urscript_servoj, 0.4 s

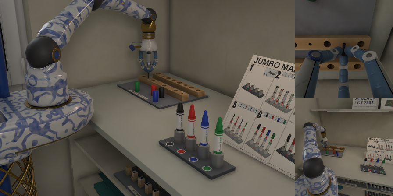R joints -35 57 -30 62 28 68 -52, 622 205 82, -1 1 -100, 53 85 0, 5, tips 0 -11 146, 8 5 147, -9 5 146. Torso joints 490. Base. Camera -291 -1138 522, 53 78 -34, 83 -56 -1
servoj([-0.6070, 0.9906, -0.5304, 1.0903, 0.4887, 1.1814, -0.9153])
rq_move(246)
set_thumb([0.000, -0.011, 0.146])
set_index([0.008, 0.005, 0.147])
set_middle([-0.009, 0.005, 0.146])
set_torso([0.490])
set_base([0.000, 0.000, 0.0000])

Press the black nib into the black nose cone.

servoj([-0.6083, 0.8122, -0.5780, 1.2461, 0.4482, 1.2151, -0.9925])
rq_move(244)
set_thumb([0.000, 0.005, 0.136])
set_index([-0.013, -0.007, 0.131])
set_middle([0.011, -0.007, 0.132])
